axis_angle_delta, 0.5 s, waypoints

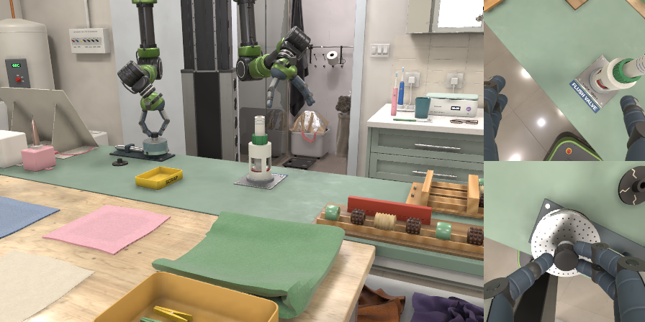R 381 -94 102, 0 0 -100, 25 -97 0, 23, tips 0 -21 145, 12 19 146, -12 19 146. L 487 433 239, 44 24 -87, 47 -88 0, 126, tips 0 75 145, 12 -74 147, -12 -74 147. Base. Camera 1931 543 465, -94 -18 -28, -18 98 -2

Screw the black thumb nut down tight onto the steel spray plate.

right position: 0.0 0.0 0.0; rotation: 0.00 0.01 -1.00 34.0; gripper: 0.5; thumb: 0.0 0.8 -0.3; index: 0.0 -0.8 -0.2; middle: 0.0 -0.7 -0.2
left position: -0.1 0.0 0.0; rotation: -0.42 0.38 -0.82 0.8
base: 0.0 0.0 0.0
